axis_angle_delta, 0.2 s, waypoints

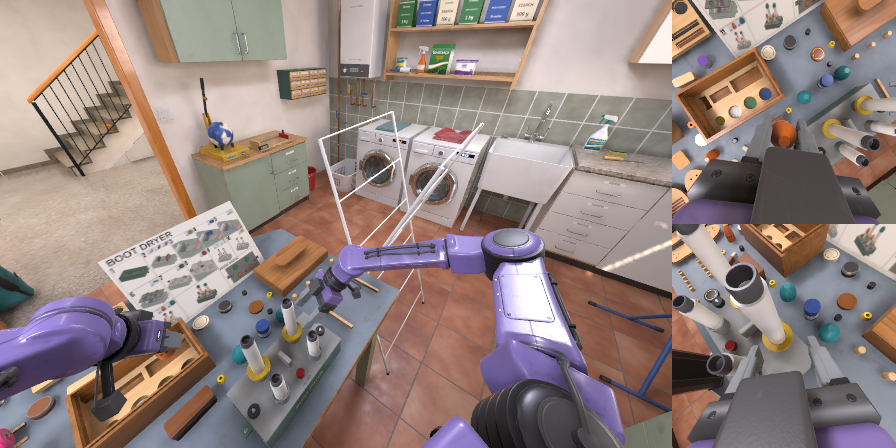R 500 -158 151, 11 69 -72, 99 -16 0, 65. L 506 137 268, 39 -15 -91, -36 -93 0, 33. Base. Camera 126 -44 744, 69 -41 -59, -50 -86 0

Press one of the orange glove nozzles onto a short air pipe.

right position: 0.7 -1.8 0.2; rotation: -0.82 0.16 -0.55 6.4; gripper: 6.8
left position: -0.5 -2.0 0.6; rotation: -0.31 -0.85 0.42 0.1; gripper: 0.0
base: 0.0 0.0 0.0
